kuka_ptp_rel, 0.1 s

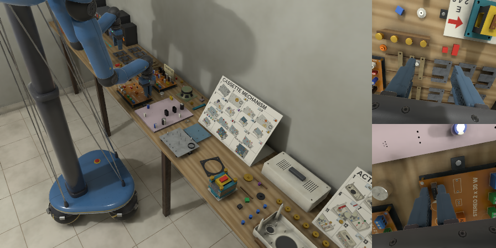R joints -25 6 80 0 -86 -66, 434 -51 39, 0 0 -100, -100 -2 0, 15. L joints 23 8 103 0 -111 -23, 446 369 180, 0 0 -100, 0 100 0, 60. Torso joints 845. Base. Camera -253 -1360 1068, 46 60 -65, 82 -58 4

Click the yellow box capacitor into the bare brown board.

R: PTP_REL {A1 1.60, A2 1.22, A3 -1.10, A4 0.03, A5 -0.14, A6 -1.59}
R: GRIP(26.6)
L: PTP_REL {A1 -0.05, A2 0.07, A3 -0.14, A4 -0.02, A5 0.03, A6 0.04}
